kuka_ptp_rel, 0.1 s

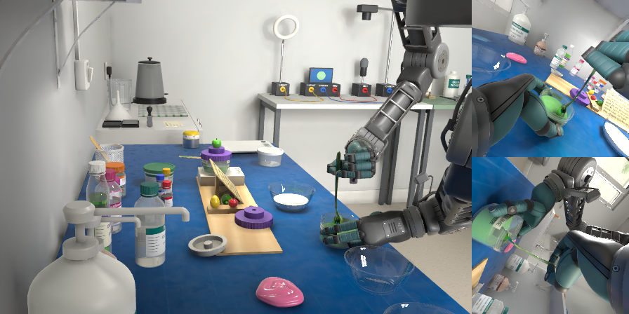R joints -42 28 -26 109 141 -38 128, 231 -45 152, 92 39 -4, -39 92 7, 0, tips 18 39 105, 20 50 107, 7 45 63, -10 43 56. L joints 24 16 -126 84 -55 -88 -164, 208 -33 25, 49 -74 -46, -84 -54 -2, 71, tips 15 -6 124, 24 -91 125, 6 -91 125, -10 -43 56. Torso joints 495. Base. Camera 584 889 433, -15 -96 -25, -99 14 3

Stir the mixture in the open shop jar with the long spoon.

R: PTP_REL {A1 1.27, A2 -0.83, A3 -1.21, A4 -0.33, A5 -0.74, A6 1.19, A7 0.39}
L: PTP_REL {A1 0.01, A2 -0.07, A3 0.03, A4 -0.06, A5 0.02, A6 0.03, A7 0.00}
L: GRIP(55.8)
